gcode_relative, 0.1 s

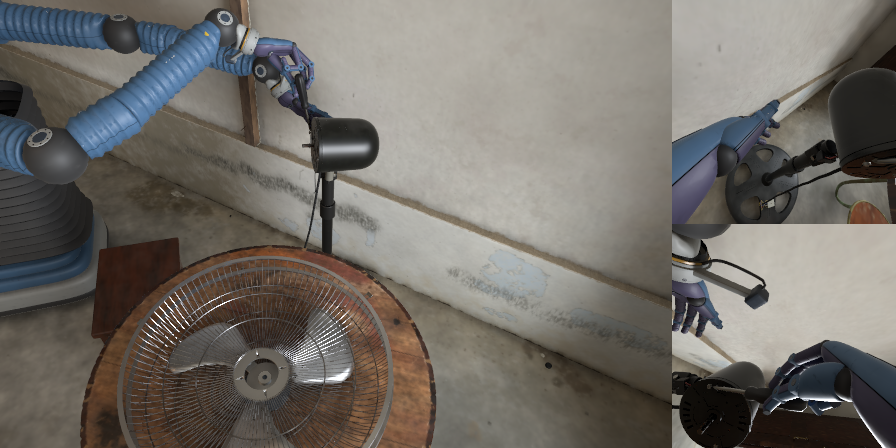R 1019 -410 962, 38 -60 -70, 92 33 22, 16, tips 14 25 144, 24 53 142, 6 60 142, -9 35 58. L 1046 -357 763, -11 -87 -49, -88 -15 45, 5, tips 62 -120 84, 26 -137 132, -5 -143 138, -21 -132 135. Camera 765 -1476 1616, 23 65 -73, 96 -29 5

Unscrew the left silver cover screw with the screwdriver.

T1 G91 G1 X0.0 Y0.0 Z0.0 A0.0 B0.0 C0.0 S1.1
T2 G91 G1 X0.0 Y0.0 Z0.0 A0.0 B0.0 C0.0 S5.1
